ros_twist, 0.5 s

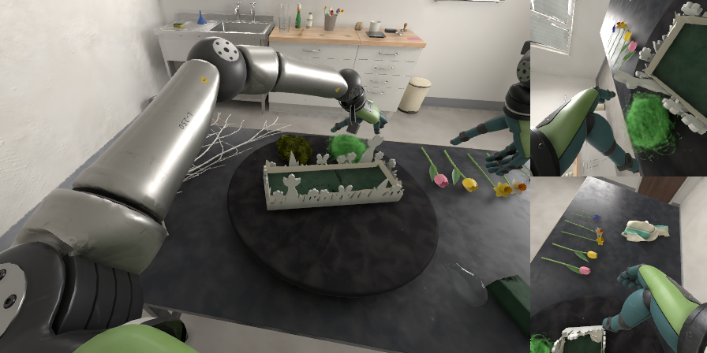R 745 -58 235, 17 43 -89, 32 -88 -36, 78, tips 15 0 125, 21 93 126, 4 93 125, -13 94 122, -27 95 107. L 792 225 152, 36 33 -87, -64 77 3, 96, tips 15 24 116, 21 -117 119, 4 -118 118, -13 -119 115, -28 -115 95. Camera 114 52 556, 56 45 -69, 63 -78 0

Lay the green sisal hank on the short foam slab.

right_twist: {linear: {x: 0.000, y: 0.000, z: 0.000}, angular: {x: 0.00, y: 0.00, z: 0.00}}
right_gripper: {position: 0.078}
right_thumb: {thumb_x: 0.000, thumb_y: 0.000, thumb_z: 0.000}
right_index: {index_x: 0.000, index_y: 0.000, index_z: 0.000}
right_middle: {middle_x: 0.000, middle_y: 0.000, middle_z: 0.000}
right_ring: {ring_x: 0.000, ring_y: 0.000, ring_z: 0.000}
right_little: {little_x: 0.000, little_y: 0.000, little_z: 0.000}
left_twist: {linear: {x: 0.007, y: 0.010, z: -0.066}, angular: {x: 0.01, y: -0.01, z: -0.03}}
left_gripper: {position: 0.096}
left_thumb: {thumb_x: 0.001, thumb_y: -0.005, thumb_z: 0.002}
left_index: {index_x: 0.001, index_y: 0.007, index_z: 0.004}
left_middle: {middle_x: 0.000, middle_y: 0.005, middle_z: 0.003}
left_ring: {ring_x: 0.000, ring_y: 0.006, ring_z: 0.004}
left_little: {little_x: 0.000, little_y: 0.006, little_z: 0.003}
